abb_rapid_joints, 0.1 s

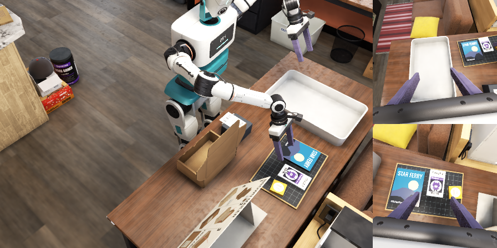R joints 110 29 -124 75 -82 55 44, 654 -218 161, 38 0 -93, 1 -100 0, 92. L joints 147 45 -124 114 -78 70 61, 495 210 357, 50 0 -86, 0 -100 0, 92. Torso joints 395. Base. Camera 866 -1209 1408, -40 51 -76, 79 61 0
T_ROB_R: MoveAbsJ [110.1,29.1,-124.4,75.4,-82.0,55.2,43.8], vmax, fine, tool0;
T_ROB_R: g_MoveTo 92.0;
T_ROB_L: MoveAbsJ [147.3,45.3,-123.6,114.3,-77.7,70.4,61.2], vmax, fine, tool0;
T_ROB_L: g_MoveTo 92.0;
Set_torso [395.1];
Set_base [0.0,0.0,0.0];

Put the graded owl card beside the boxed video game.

T_ROB_R: MoveAbsJ [100.3,23.0,-121.9,58.7,-78.7,53.9,34.4], vmax, fine, tool0;
T_ROB_L: MoveAbsJ [147.3,45.4,-123.6,114.3,-77.6,70.4,61.2], vmax, fine, tool0;
